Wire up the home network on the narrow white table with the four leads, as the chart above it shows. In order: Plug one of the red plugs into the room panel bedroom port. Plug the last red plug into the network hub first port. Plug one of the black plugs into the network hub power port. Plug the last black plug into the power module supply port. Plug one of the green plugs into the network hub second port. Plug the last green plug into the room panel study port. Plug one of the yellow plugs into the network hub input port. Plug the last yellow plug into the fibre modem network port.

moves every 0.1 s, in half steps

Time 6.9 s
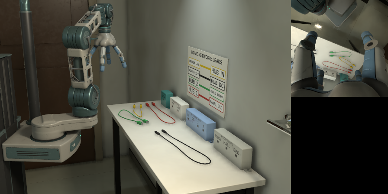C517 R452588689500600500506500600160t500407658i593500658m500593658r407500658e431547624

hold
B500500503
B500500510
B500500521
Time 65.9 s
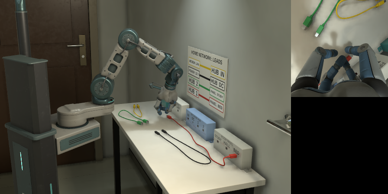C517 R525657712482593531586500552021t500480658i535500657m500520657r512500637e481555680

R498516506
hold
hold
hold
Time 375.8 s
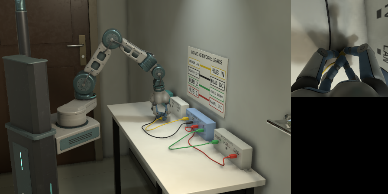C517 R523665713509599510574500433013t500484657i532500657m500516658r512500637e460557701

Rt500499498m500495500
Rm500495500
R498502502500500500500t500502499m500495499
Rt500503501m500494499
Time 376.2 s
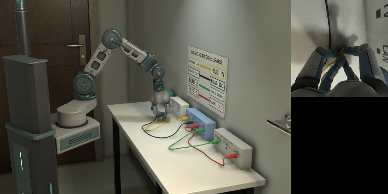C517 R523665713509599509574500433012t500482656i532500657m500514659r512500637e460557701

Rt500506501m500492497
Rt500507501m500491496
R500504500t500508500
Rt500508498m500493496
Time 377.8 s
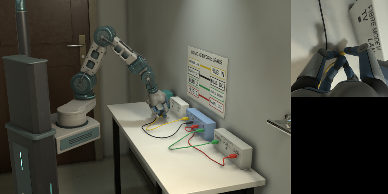C517 R523661713533590530569500427010t500485658i532500657m500515660r512500637e452553695

R502492498516506484500
R502494498510504488500
R502496500506502494500
hold
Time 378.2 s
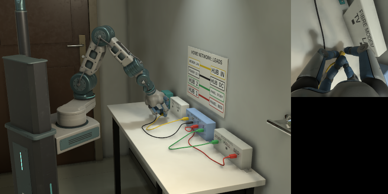C517 R524659713540585535567500425010t500486658i532500657m500515660r512500637e450552693

hold
Ri490500501m500495496
Rm500496496
Rm500497496
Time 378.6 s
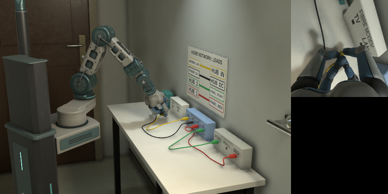C517 R524659713540585535567500425011t500487657i526500658m500517660r512500637e450552693

Ri493500500m500493495
Ri491500499m500487492
Ri491500499
Rm500488494
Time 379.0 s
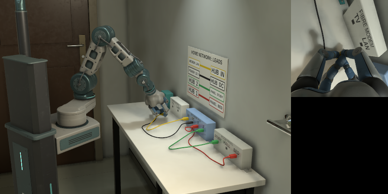C517 R524659713539585535567500425010t500486658i519500658m500515658r512500637e450552693

hold
Ri505500499
Ri510500499
Ri510500499
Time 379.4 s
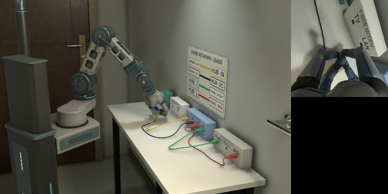C517 R524659713539585535567500425010t500486658i524500657m500515658r512500637e450552693

Ri506500499
Ri498500500
Ri495500500
hold
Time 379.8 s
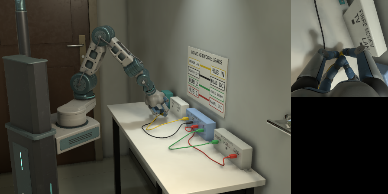C517 R524659713539585535567500425010t500486658i524500657m500515658r512500637e450552693

R502500500500504498500
R504498502502510496500
R508494506506516492500
R512492508506524490500
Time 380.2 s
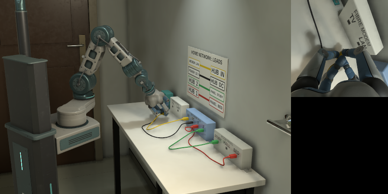C517 R526659714546582534559500420010t500486658i523500657m500515658r512500637e449552693

R516492510506530488500
R518492512508532486500
R520494512508532486500
R520496510506528488500
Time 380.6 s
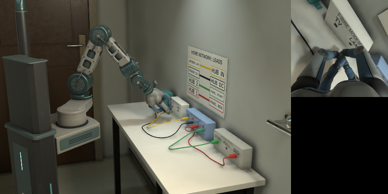C517 R529657716559576527542500409010t500486658i523500657m500515658r512500637e446552697

R522498510504522490500
R522500510502514492500
R518502506500508496500
R512502504
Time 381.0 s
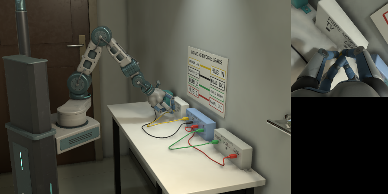C517 R534657718566573521531500405010t500486658i523500657m500515658r512500637e447553700

R504502502
hold
hold
hold
R504500502502500502500
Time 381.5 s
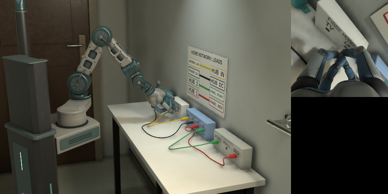C517 R535657718566572521530499405010t500486658i523500657m500515658r512500637e447554700

R506500502
R508500502504500502500
R508500502
R508500502
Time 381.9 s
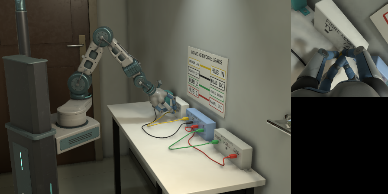C517 R536657718565573522530502405010t500486658i523500657m500515658r512500637e449554700

R506500502
R504500500
R504500500
hold
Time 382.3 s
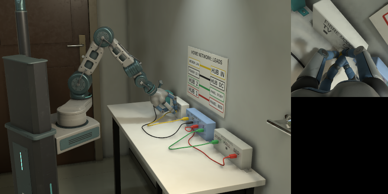C517 R537658719565573522530502405010t500486658i523500657m500515658r512500637e450554700

hold
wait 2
R500500502
hold
hold
